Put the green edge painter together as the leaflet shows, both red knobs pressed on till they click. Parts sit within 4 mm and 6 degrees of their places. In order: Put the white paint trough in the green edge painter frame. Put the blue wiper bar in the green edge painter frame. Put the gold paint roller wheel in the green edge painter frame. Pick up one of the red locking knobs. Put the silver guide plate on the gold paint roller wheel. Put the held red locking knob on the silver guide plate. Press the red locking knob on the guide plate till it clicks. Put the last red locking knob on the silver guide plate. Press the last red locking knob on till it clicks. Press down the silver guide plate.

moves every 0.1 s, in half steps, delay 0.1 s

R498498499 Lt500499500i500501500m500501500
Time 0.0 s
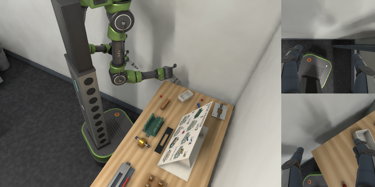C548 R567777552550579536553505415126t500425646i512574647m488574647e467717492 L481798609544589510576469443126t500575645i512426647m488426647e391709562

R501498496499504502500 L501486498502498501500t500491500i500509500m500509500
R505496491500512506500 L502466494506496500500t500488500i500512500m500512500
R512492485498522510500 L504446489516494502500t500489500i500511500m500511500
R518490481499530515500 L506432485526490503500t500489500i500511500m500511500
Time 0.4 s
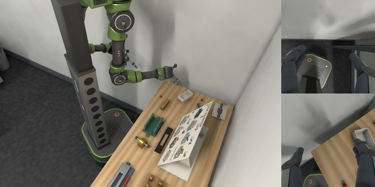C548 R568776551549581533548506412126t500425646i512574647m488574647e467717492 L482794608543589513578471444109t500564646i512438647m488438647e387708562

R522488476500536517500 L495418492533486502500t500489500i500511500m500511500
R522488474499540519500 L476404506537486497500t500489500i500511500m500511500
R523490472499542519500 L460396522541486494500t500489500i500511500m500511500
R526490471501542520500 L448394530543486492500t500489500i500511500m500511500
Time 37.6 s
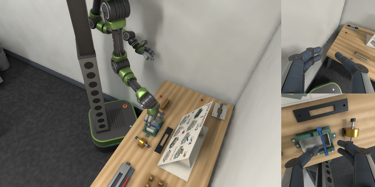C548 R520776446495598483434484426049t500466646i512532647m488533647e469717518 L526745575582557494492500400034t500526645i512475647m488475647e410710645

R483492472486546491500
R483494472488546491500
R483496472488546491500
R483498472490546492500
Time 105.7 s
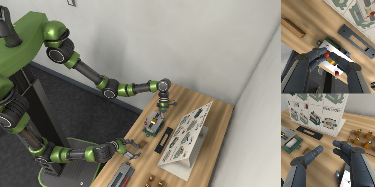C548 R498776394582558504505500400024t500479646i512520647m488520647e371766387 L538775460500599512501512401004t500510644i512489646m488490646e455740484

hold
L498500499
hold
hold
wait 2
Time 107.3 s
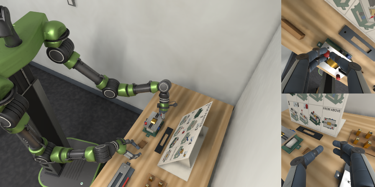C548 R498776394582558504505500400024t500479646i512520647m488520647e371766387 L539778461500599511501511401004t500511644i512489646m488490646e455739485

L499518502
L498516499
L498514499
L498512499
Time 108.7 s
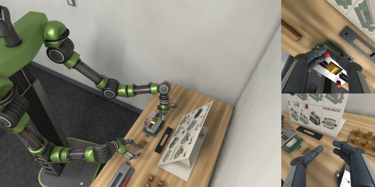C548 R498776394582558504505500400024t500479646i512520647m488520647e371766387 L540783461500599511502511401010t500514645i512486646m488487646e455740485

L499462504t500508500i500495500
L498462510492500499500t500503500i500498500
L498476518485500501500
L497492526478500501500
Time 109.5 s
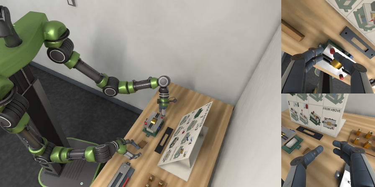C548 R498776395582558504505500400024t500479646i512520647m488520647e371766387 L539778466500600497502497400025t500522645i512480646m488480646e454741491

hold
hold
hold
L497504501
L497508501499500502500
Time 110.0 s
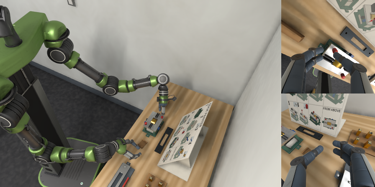C548 R498776395582558504505500400024t500479646i512520647m488520647e371766387 L539778468500600491502491400025t500522645i512480646m488480646e454741493

L497516501
L497518501
L497522501
L497528501t500500501
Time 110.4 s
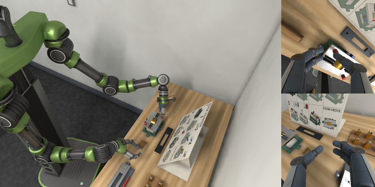C548 R498776395582557504505500400024t500479646i512520647m488520647e371766387 L539780468500600491502491400024t500521644i512480646m488480646e454741493

L497536501
L497540501t500500502
L497542503
Lt500501503
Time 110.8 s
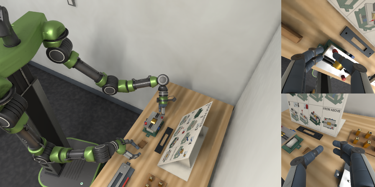C548 R498775394582557504505500400024t500479646i512520647m488520647e371766387 L539780468501599489502489401023t500520644i512480646m488480646e454741494

Lt500502503
hold
Lt500503504
Lt500504504
L498532506t500504504
L497516503t500504504
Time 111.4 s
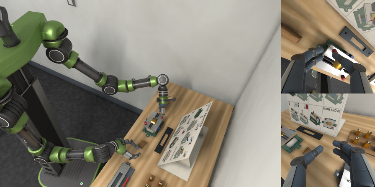C548 R498775394582557504505500400024t500479646i512520647m488520647e371766387 L539780468501599488501488401022t500519644i512480646m488480646e454741494

L498502499509498503500t500504504
L497492490512498502500t500504503
L497488480517500500500
L498490470522500499500
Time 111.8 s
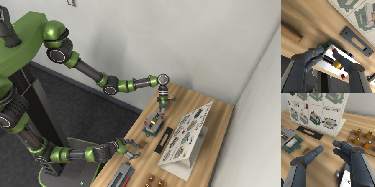C548 R499776395582558504505500400024t500479646i512520647m488520647e371766387 L540779468500600491502491400023t500521647i512480646m488480646e454741492

L495494466522500499500t500502499
L495500468520500499500t500498498
L496512475515500499500t500488497i500504500m500504500
L499526487t500491498
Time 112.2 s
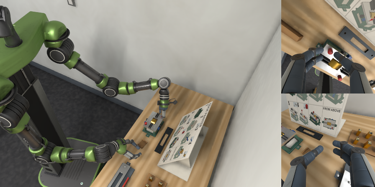C548 R498776394582557504505500400024t500479646i512520647m488520647e371766387 L539779462500600503502503400025t500522647i512480646m488480646e455740487

L498528493t500493499i500504500m500504500
L498520499t500495500i500504500m500504500
Lt500495500i500504500m500504500
Lt500501500i500504500m500504500
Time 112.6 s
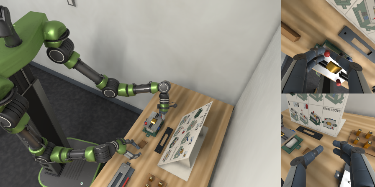C548 R498776395582558504505500400024t500479646i512520647m488520647e371766387 L539783461500600506502506400012t500513645i512485646m488484646e454740487

Lt500501500i500504500m500504500
Li500499500m500505500
Li500499500m500505500
Lt500497499i500502499m500501499
Lt500493497i500505498m500503498
Lt500490496i500508497m500505497
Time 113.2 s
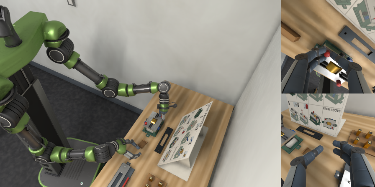C548 R498776395582558504505500400024t500479646i512520647m488520647e371766387 L539783461500600506502506400008t500513645i512487646m488489647e454740487

Lt500494498i500505499m500503499
Li500504499m500503499
L497498501
L497496501
L497494501
hold
Li500505498m500504498
Lt500493497
Lt500492497i500506498m500505498
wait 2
Lt500496498i500503499m500502499
L498498499t500501500i500499500m500499500
L498500499t500502500i500498500m500498500
Lt500503500i500497500m500497500
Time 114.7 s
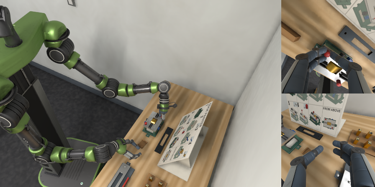C548 R498776395582558504505500400024t500479646i512520647m488520647e371766387 L539783461500600506502506400008t500514645i512487647m488489646e454741487

Lt500503500i500496500m500496500
Lt500506500i500493500m500493500
Li500495500
Lt500505500m500495500
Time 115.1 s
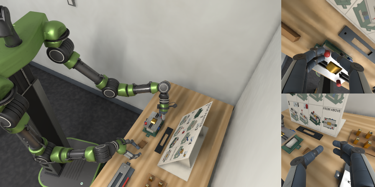C548 R498776395582558504505500400024t500479646i512520647m488520647e371766387 L539783461500600506502506400019t500518645i512481646m488483646e454740487

L497494501t500504500
L497476501t500504500m500497501
L497458503501500498500t500507500i500495500m500493501
L490450509499502487500t500513500i500486500m500486501
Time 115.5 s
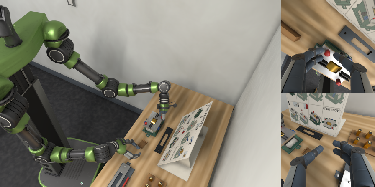C548 R498776395582558504505500400024t500479646i512520647m488520647e371766387 L539780461500600506502506400027t500524645i512479647m488479646e455740487

L481454516498504476500t500519500i500479500m500479500
L471464526495504466500t500521500i500477500m500477500
L467470531496506460500
L464474534495506456500
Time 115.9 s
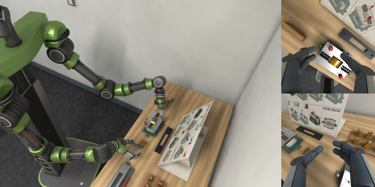C548 R498776395582558504505500400024t500479646i512520647m488520647e371766387 L536773465517598504500504400073t500546645i512456647m488455647e446748489

L464472534498506454500
L462472535496506454500
L462472535495508456500i500499500
L463472536495508456500
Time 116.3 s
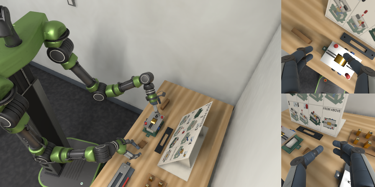C548 R498776394582558504505500400024t500479646i512520647m488520647e371766387 L531769471543590500497501400079t500549645i512453647m488452647e430757493

L463472536496506454500
L463472536496506454500
L464474534498506454500
L466474534497506456500
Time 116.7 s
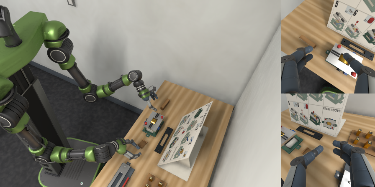C548 R498776395582558504505500400024t500479646i512520647m488520647e371766387 L526765476563578496494500400079t500549645i512452647m488452647e418762495

L467476531496506460500
L473480526497504467500
L480484518498502476500
L488490510499502485500
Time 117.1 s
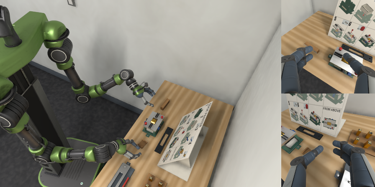C548 R498776395582557504505500400024t500479646i512520647m488520647e371766387 L522761481578562493491500400079t500549645i512452647m488452647e404765496

hold
hold
L497498501
hold
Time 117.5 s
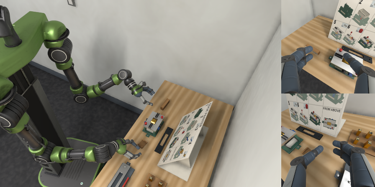C548 R498776395582558504505500400024t500479646i512520647m488520647e371766387 L521760482581558492490500401079t500549645i512452647m488452647e400766496

hold
hold
hold
hold
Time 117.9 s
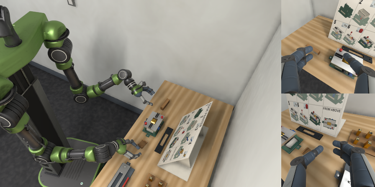C548 R498776395582558504505500400024t500479646i512520647m488520647e371766387 L521760482581558492490500401079t500549645i512452647m488452647e400766496

hold
hold
hold
hold
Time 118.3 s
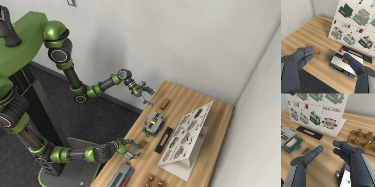C548 R498776395582558504505500400024t500479646i512520647m488520647e371766387 L521760482581558492490500401079t500549645i512452647m488452647e400766496

done
